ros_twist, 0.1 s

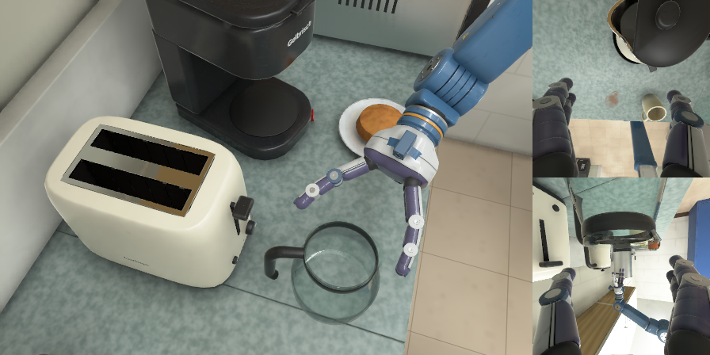R 468 -215 172, 31 89 -34, -94 33 -1, 126, tips 0 -75 146, 12 74 147, -12 74 147. L 660 225 254, 0 0 -100, 0 -100 0, 126, tips 0 75 145, 12 -74 147, -12 -74 147. Camera 482 49 667, 20 -52 -83, -95 -32 -3

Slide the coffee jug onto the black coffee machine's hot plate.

right_twist: {linear: {x: 0.000, y: 0.000, z: 0.000}, angular: {x: 0.00, y: 0.00, z: 0.00}}
right_gripper: {position: 0.126}
right_thumb: {thumb_x: 0.000, thumb_y: 0.000, thumb_z: 0.000}
right_index: {index_x: 0.000, index_y: 0.000, index_z: 0.000}
right_middle: {middle_x: 0.000, middle_y: 0.000, middle_z: 0.000}
left_twist: {linear: {x: 0.000, y: 0.000, z: 0.000}, angular: {x: 0.00, y: 0.00, z: 0.00}}
left_gripper: {position: 0.126}
left_thumb: {thumb_x: 0.000, thumb_y: 0.000, thumb_z: 0.000}
left_index: {index_x: 0.000, index_y: 0.000, index_z: 0.000}
left_middle: {middle_x: 0.000, middle_y: 0.000, middle_z: 0.000}
